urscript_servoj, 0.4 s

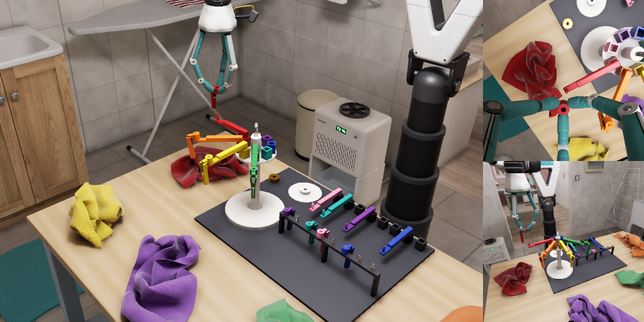R joints 111 57 -108 112 98 -87 27, 541 -302 296, 1 -4 -100, 90 43 -1, 12, tips 0 -12 198, 10 6 199, -12 6 199. Torso joints 488. Base. Camera 1308 513 803, -61 -58 -54, -69 72 0
servoj([1.9348, 0.9938, -1.8895, 1.9548, 1.7161, -1.5159, 0.4768])
rq_move(238)
set_thumb([0.000, -0.012, 0.198])
set_index([0.010, 0.006, 0.199])
set_middle([-0.012, 0.006, 0.199])
set_torso([0.488])
set_base([0.000, 0.000, 0.0000])

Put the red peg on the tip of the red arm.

servoj([1.8872, 0.9951, -1.9054, 1.9540, 1.6662, -1.4766, 0.4785])
rq_move(255)
set_thumb([0.000, -0.010, 0.198])
set_index([0.005, 0.004, 0.197])
set_middle([-0.007, 0.004, 0.197])
set_base([0.000, 0.000, -0.0003])
